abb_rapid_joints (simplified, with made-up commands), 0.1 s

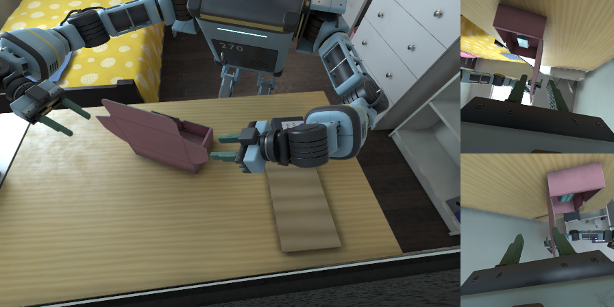R joints 116 52 -69 52 137 -90 -85, 635 -354 190, 11 86 -49, -99 8 -8, 57. L joints 113 29 -61 72 122 -72 -55, 620 54 217, -5 -87 -49, 100 -6 0, 40. Torso joints 297. Base. Camera 886 143 653, -50 -12 -86, -26 96 2
T_ROB_R: MoveAbsJ [116.4,51.6,-68.9,51.9,137.0,-89.6,-84.7], v10, fine, tool0;
T_ROB_R: g_MoveTo 57.2;
T_ROB_L: MoveAbsJ [113.3,29.2,-61.3,72.3,122.0,-72.3,-55.3], v10, fine, tool0;
T_ROB_L: g_MoveTo 40.4;
Set_torso [296.7];
Set_base [0.0,0.0,0.0];

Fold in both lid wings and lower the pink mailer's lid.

T_ROB_R: MoveAbsJ [115.0,49.1,-68.7,51.4,136.2,-87.3,-85.0], v300, fine, tool0;
T_ROB_L: MoveAbsJ [113.7,26.2,-63.3,72.1,121.1,-69.2,-54.0], v200, fine, tool0;
T_ROB_L: g_MoveTo 37.4;
Set_base [0.1,0.0,0.0];
